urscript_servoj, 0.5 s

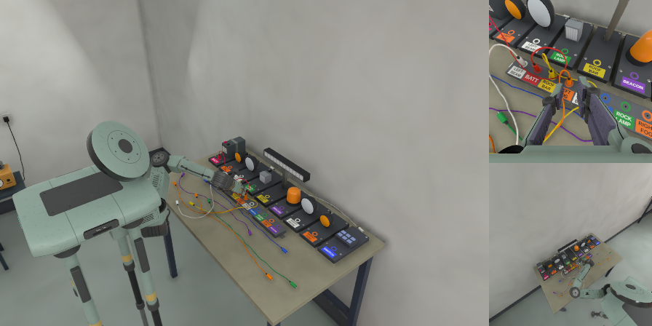R joints -62 104 73 132 -67 -96 87, 715 25 125, 65 28 -71, 40 -92 0, 24. Torso joints 616. Base. Camera -169 -1246 1301, 49 68 -55, 81 -59 -1
servoj([-1.0797, 1.8147, 1.2801, 2.3078, -1.1660, -1.6800, 1.5160])
rq_move(203)
set_torso([0.616])
set_base([0.000, 0.000, 0.0000])

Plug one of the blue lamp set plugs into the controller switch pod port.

servoj([-0.7518, 1.9076, 1.2601, 1.9861, -1.5557, -1.8448, 1.3003])
set_base([0.000, 0.000, -0.0001])
